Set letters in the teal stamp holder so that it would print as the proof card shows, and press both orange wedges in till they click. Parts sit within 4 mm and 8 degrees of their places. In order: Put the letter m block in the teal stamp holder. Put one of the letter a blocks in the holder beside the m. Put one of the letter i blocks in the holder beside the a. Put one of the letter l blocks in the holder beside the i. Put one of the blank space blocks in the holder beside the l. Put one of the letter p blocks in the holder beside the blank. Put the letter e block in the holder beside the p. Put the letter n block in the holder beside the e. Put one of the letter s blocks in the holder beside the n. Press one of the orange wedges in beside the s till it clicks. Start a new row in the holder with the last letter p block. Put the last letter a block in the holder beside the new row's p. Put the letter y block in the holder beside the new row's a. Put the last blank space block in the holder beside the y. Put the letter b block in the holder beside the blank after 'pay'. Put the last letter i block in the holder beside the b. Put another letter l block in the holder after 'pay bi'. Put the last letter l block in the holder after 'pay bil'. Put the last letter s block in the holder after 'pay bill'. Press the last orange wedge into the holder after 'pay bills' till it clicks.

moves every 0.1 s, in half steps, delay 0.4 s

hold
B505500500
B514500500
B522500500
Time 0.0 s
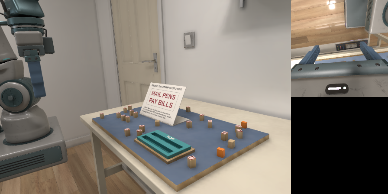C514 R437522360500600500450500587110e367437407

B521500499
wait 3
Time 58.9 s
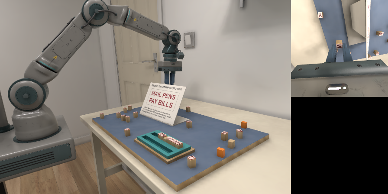C514 R526544476492600496413491452016e454462446

R474498381
R465522383501498498500
R462536388501496498500
R456546391501496496500
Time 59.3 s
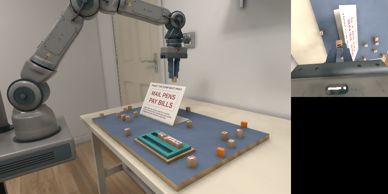C514 R528531455494600497414493450016e449456436

R453550396
R451552396501498498500
R453554396501496498500
R456558399501496498500
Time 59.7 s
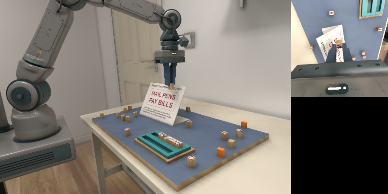C514 R521536431496600498415496448016e441449426

R458560409501498498500
R470562433501498498500
R479562456
R491550479
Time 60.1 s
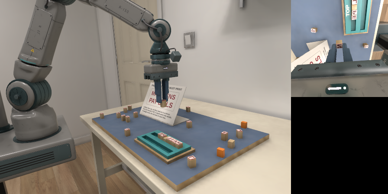C514 R511547409498600499416498446016e435445418

R496534493
R500518500
hold
R500502500
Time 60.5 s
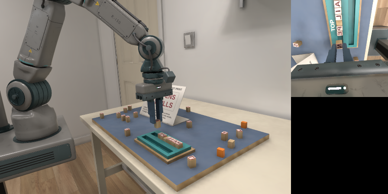C514 R505560397499600500417500445016e437447412

hold
hold
hold
R500502500498500500500
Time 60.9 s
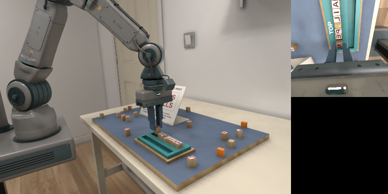C514 R504563397499600500417500445016e439448411

R502506500497500503500
R502510500497500505500
R501510498
R501510496
R501510496
R503512497
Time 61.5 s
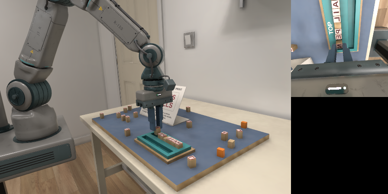C514 R505564397498600499417498445016e440448412

R501510498
R501508498
R500506500
R500504500500500500510
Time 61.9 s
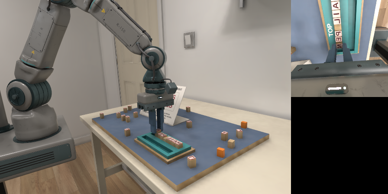C514 R505566396497600499417497445016e442450412

R500502500500500500508
hold
hold
hold
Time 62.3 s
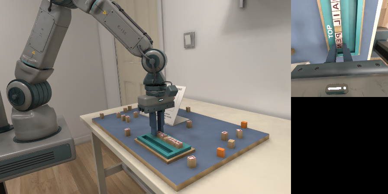C514 R505568396497600499417497445017e443450411

hold
R500484500
R503470503500502500505
R517464512500504500500
R535468525500508500500
R561478543500514500500
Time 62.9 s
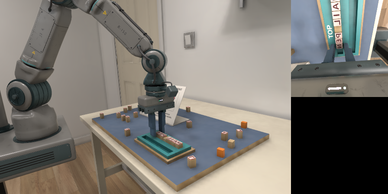C514 R505568396497600499417497445024e443450411

R581486559501518498500e544526531
R593496567501520498500
R591500565501520498500
R579506556501518498500
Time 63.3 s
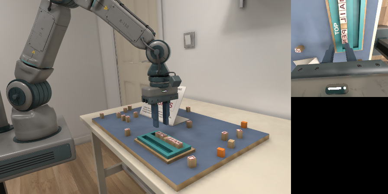C514 R510561399497600499414497448029e442450413

R564510547501514498500
R542516531501508498500
R524518515501504498500
R509512504
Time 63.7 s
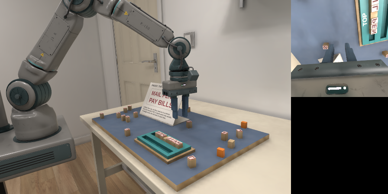C514 R529560412498600499408498461029e452456419

R502506501
hold
hold
R498514500500502500500
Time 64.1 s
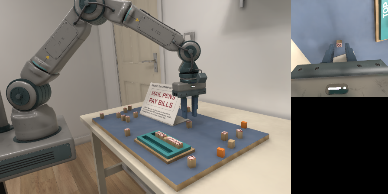C514 R537563417500600500406500466029e459463422

R498528500
R498532500
R500522500
R500512500
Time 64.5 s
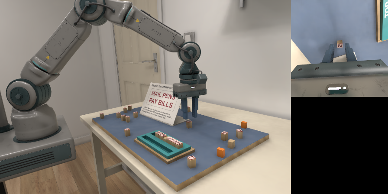C514 R537564417500600500406500466029e460463422

R500506500500500500471
hold
R500500500
hold
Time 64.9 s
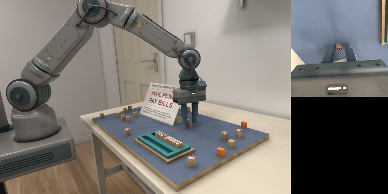C514 R537569418500600500406500467029e461465422

R500498500
R500482500
R500464500500502500500
R495454497500510500500
R490458494500524500500
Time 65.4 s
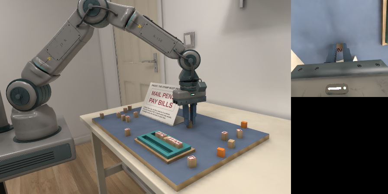C514 R537570418500600500406500467016e462465422

R481464490500548500500
R470472486500570500500
R463480482499586502500
R462488478500594502500
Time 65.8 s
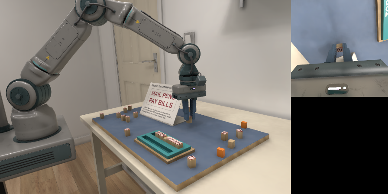C514 R536564417500600500405500470016e459463422

R462492478500596502500
R460494478500598502500e475482524
R460496478499598502500
R460498478499598502500
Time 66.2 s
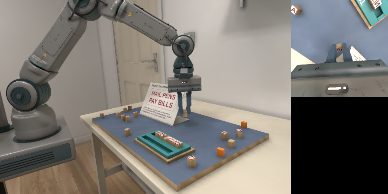C514 R531558415500600500401500515016e454458424

R460498477500596502500
R460498478500596500500
R460500478500598500500
R460502478500598502500
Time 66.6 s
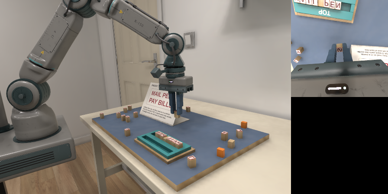C514 R523557410500600500434500575016e449454428

R460502478500598502500
R462504478500594502500
R465508481499586502500e490498521
R469510483498576500500e495500522
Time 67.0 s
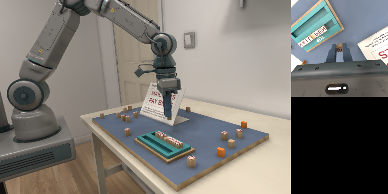C514 R514556406500600500498500600016e444451431

R476514487500560500500e500502516
R481518490500544500500
R490524494500524500500
R496524499
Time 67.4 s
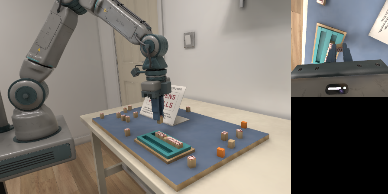C514 R506557401500600500560500580016e441450434

R500516500
R500508500
R500502500500500500500
R500500500
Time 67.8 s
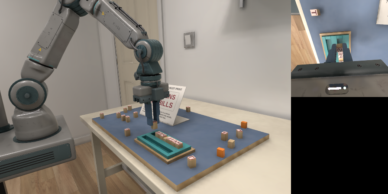C514 R502561399500600500583500556016e442450437

hold
hold
R502502500
R501506498
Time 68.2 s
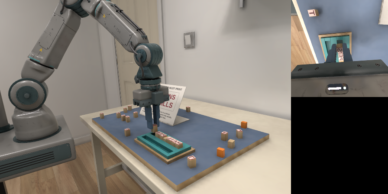C514 R502563399500600500583500555016e443451437

R503510497
R503512497
R501512498
R501510498
R501510496
R503510495
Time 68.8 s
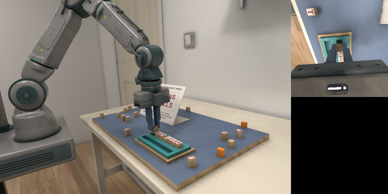C514 R503565399500600500583500555016e444452437

R501510498
R500508500
R500504500500500500510
R500502500500500500508
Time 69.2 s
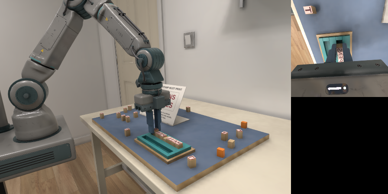C514 R503567398500600500583500555016e446453437

hold
R500500500
hold
hold
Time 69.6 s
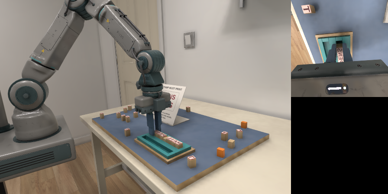C514 R504568398500600500583500555024e447454437

R500484500
R501472498500498500505
R510466491500488500500
R523472484500472500500
R541478472500452500500
R555486461500434500500
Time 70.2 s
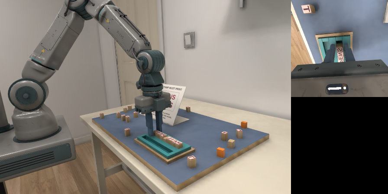C514 R504567398500600500583500555024e446453437

R565494454500422500500
R571498453500416500500
R571498451500414498500
R571500451501414498500
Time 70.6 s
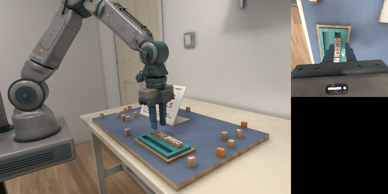C514 R508561395500600500571500570029e446453433

R570500449500414498500
R573502450500414498500
R569502453500418498500
R563504454500424498500
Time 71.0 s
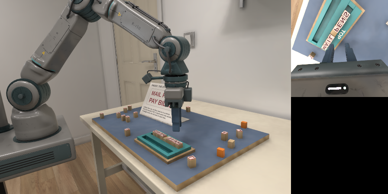C514 R522560385500600500521500598029e455459423

R555508461500434498500
R544512469500446498500
R530516481500464498500
R516518490500480500500
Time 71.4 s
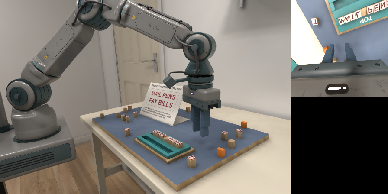C514 R537561375500600500461500592029e464469412

R507512496500492500500
R501504498
hold
hold
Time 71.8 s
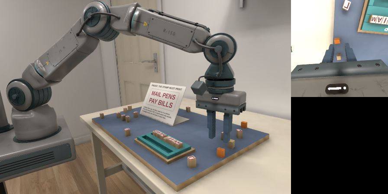C514 R546563368500600500429500570029e470478404

R500512502
R500524502500502500500
R500528500
R500522500e508510506
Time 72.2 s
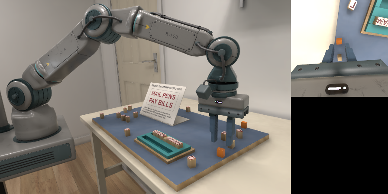C514 R547564367500600500426500567029e471480403

R500512500
R500506500500500500471
hold
hold
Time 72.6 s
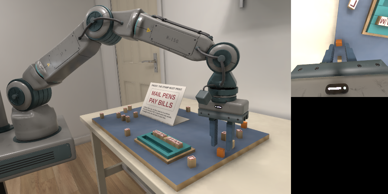C514 R547568367500600500427500568029e471481403

hold
R500496500
R500482500
R500466502
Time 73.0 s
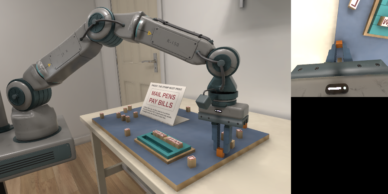C514 R547570367500600500427500568016e472482403

R493452506500494498500
R482450512500486500500
R462456529500468500500
R441468547500450500500
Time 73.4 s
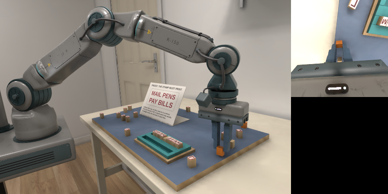C514 R547568367500600500427500568016e472482403

R423480559500438500500
R414488563500432500500
R413496566498428500500
R411496566498428500500
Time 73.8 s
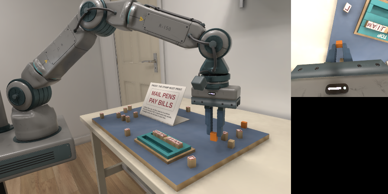C514 R542559371500600500417500555016e467474405

R413498567500428502500
R415500565500430502500
R421504557500434500500
R430508551500442500500
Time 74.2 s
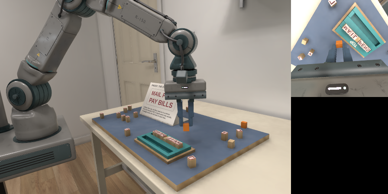C514 R524557385501600500400501509016e453458410

R447516539500458502500
R465524527500470502500
R483528514
R493524506
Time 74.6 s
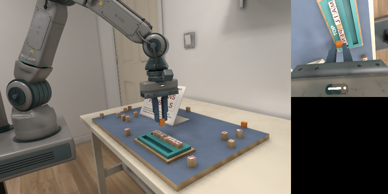C514 R507557398501600500408500461016e439447413

R500516500500500500500
R500508500
hold
hold
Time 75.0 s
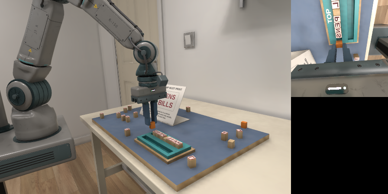C514 R501562402500600500416500445016e435445414

hold
R501502498
R503504495
R505506495
R505506495
R503506497
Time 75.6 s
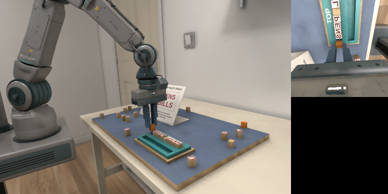C514 R501564403500600500416500445016e436446413

R500508498
R500510500
R500512500
R500512500
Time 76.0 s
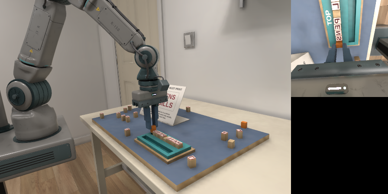C514 R501565402499600500416499445016e437447413

R498510500
R498510500
R500510500
R500512502
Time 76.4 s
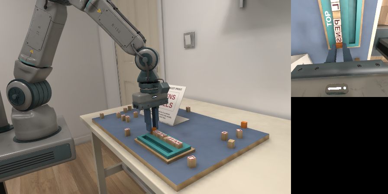C514 R502567401500600500416500445016e439447413

R500514502
R500518500
R500522500
R500526500
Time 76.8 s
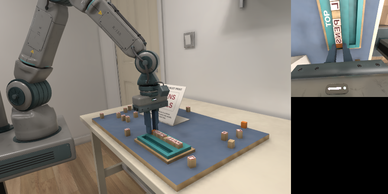C514 R501568402500600500416500445016e440448412

R500528500
R500528500
R502502500500500500500
hold
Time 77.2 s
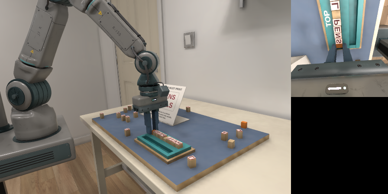C514 R501569402500600500416500445016e440448412

hold
R500502500
hold
hold
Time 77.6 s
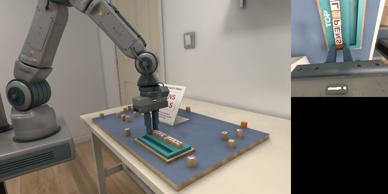C514 R501569401500600499416500445016e440448412

R498502500502500500510
R498502500502500500508
R498502500
hold
R500498502
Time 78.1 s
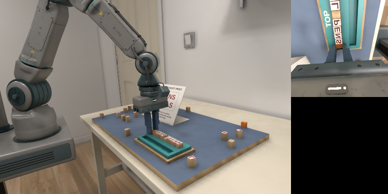C514 R502569401500600499417500445016e440448412

R500484500
R501464504500500500505
R502442516500506500500
R505432538500512500500
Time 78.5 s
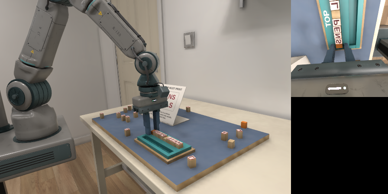C514 R501569401500600500416500445024e440448412

R511430565498522499500
R514434587498530499500
R515440601496536501500
R514446606496538501500
